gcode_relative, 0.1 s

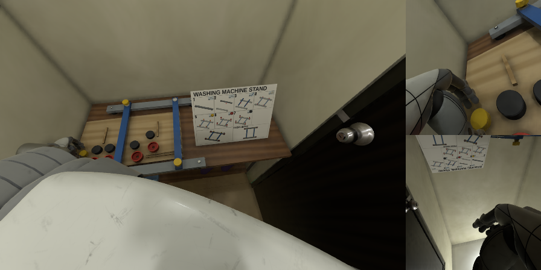R 79 -290 192, 44 -35 82, 51 85 9, 104, tips 9 -10 133, 25 112 135, 7 113 135, -11 113 131. L 165 728 47, 0 1 -100, -64 -77 0, 45, tips 14 -20 134, 26 -81 136, 7 -82 135, -11 -44 71. Base. Camera 112 28 719, 49 20 -85, 38 -93 0

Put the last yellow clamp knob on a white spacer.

T2 G91 G1 X-0.2 Y0.0 Z-3.8 A0.0 B0.0 C0.0 S44.9
